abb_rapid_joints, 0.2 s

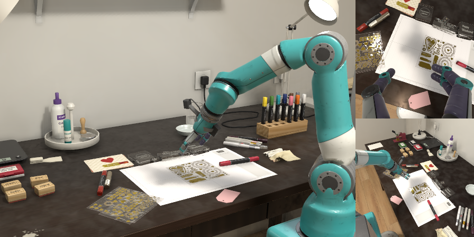R joints 58 3 120 -33 33 110, 234 -362 135, 10 -53 -84, -93 -35 11, 68, tips 0 -45 122, 10 37 117, -10 37 117. Torso joints 395. Camera 894 646 581, -50 -82 -29, -86 51 1
MoveAbsJ [58.0,2.9,120.0,-32.7,33.3,109.5], vmax, fine, tool0;
g_MoveTo 67.5;
Set_thumb [0.0,-45.3,122.3];
Set_index [9.7,36.6,117.3];
Set_middle [-9.7,36.6,117.3];
Set_torso [394.9];

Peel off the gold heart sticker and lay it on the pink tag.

MoveAbsJ [63.9,11.5,112.7,-22.0,32.4,102.3], vmax, fine, tool0;
g_MoveTo 57.7;
Set_thumb [0.0,-37.6,114.6];
Set_index [9.7,32.3,111.4];
Set_middle [-9.7,32.3,111.4];
